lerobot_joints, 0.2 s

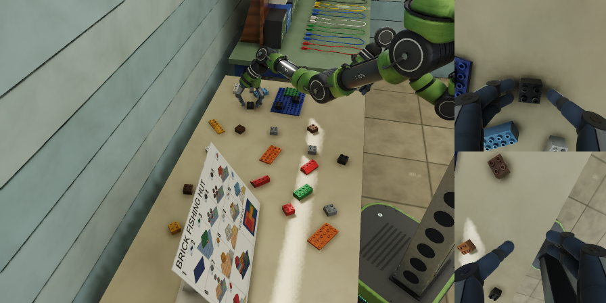R joints -12 -6 135 29 -98 143, 401 -100 864, 0 0 -100, -49 -87 0, 46, tips 0 -32 145, 12 31 147, -12 31 147. L joints -10 43 47 -35 -68 -117, 746 160 764, 0 0 -100, 70 71 0, 46, tips 0 32 145, 12 -30 147, -12 -31 147. Torso joints 540. Base. Camera -234 1116 1724, 57 -47 -67, -66 -75 -4
{"right_j1.pos": -11.8, "right_j2.pos": -6.2, "right_j3.pos": 134.6, "right_j4.pos": 29.2, "right_j5.pos": -97.9, "right_j6.pos": 143.5, "right_grip.pos": 36, "right_thumb_x.pos": 0.0, "right_thumb_y.pos": -32.0, "right_thumb_z.pos": 145.4, "right_index_x.pos": 11.5, "right_index_y.pos": 30.7, "right_index_z.pos": 146.7, "right_middle_x.pos": -11.5, "right_middle_y.pos": 30.9, "right_middle_z.pos": 146.7, "left_j1.pos": -10.2, "left_j2.pos": 42.5, "left_j3.pos": 46.8, "left_j4.pos": -34.7, "left_j5.pos": -67.9, "left_j6.pos": -117.1, "left_grip.pos": 36, "left_thumb_x.pos": 0.0, "left_thumb_y.pos": 32.0, "left_thumb_z.pos": 145.4, "left_index_x.pos": 11.5, "left_index_y.pos": -30.5, "left_index_z.pos": 146.8, "left_middle_x.pos": -11.5, "left_middle_y.pos": -31.0, "left_middle_z.pos": 146.9, "t1.pos": 539.8, "forward.pos": 0.0, "left.pos": 0.0, "turn_left.pos": 0.0}

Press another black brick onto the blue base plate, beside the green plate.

{"right_j1.pos": -11.8, "right_j2.pos": -6.2, "right_j3.pos": 134.6, "right_j4.pos": 29.2, "right_j5.pos": -97.9, "right_j6.pos": 143.5, "right_grip.pos": 37, "right_thumb_x.pos": 0.0, "right_thumb_y.pos": -32.2, "right_thumb_z.pos": 145.3, "right_index_x.pos": 11.5, "right_index_y.pos": 31.0, "right_index_z.pos": 147.0, "right_middle_x.pos": -11.5, "right_middle_y.pos": 30.9, "right_middle_z.pos": 146.5, "left_j1.pos": -10.2, "left_j2.pos": 42.5, "left_j3.pos": 46.8, "left_j4.pos": -34.7, "left_j5.pos": -67.9, "left_j6.pos": -117.1, "left_grip.pos": 27, "left_thumb_x.pos": 0.0, "left_thumb_y.pos": 24.0, "left_thumb_z.pos": 145.4, "left_index_x.pos": 11.5, "left_index_y.pos": -22.0, "left_index_z.pos": 146.8, "left_middle_x.pos": -11.5, "left_middle_y.pos": -22.5, "left_middle_z.pos": 146.9, "t1.pos": 539.8, "forward.pos": -0.1, "left.pos": 0.0, "turn_left.pos": 0.0}
